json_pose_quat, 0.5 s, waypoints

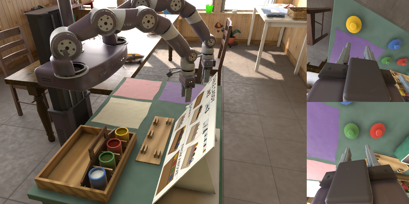R 452 145 944, -1 -1 -100, 52 -86 0, 47. L 517 390 943, 1 -1 -100, 30 -95 2, 44. Base. Camera 634 -872 1538, -28 81 -52, 95 32 -2
{"right": {"position": [0.452, 0.145, 0.944], "rotation": [0.004, 0.963, 0.269, -0.004], "gripper": 0.047}, "left": {"position": [0.517, 0.390, 0.943], "rotation": [0.008, 0.988, 0.151, 0.003], "gripper": 0.044}, "base": [0.000, 0.000, 0.000]}

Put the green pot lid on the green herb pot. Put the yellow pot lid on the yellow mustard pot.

{"right": {"position": [0.473, 0.176, 0.916], "rotation": [0.000, 0.963, 0.269, -0.001]}, "left": {"position": [0.551, 0.425, 0.912], "rotation": [0.004, 0.988, 0.151, 0.006]}}
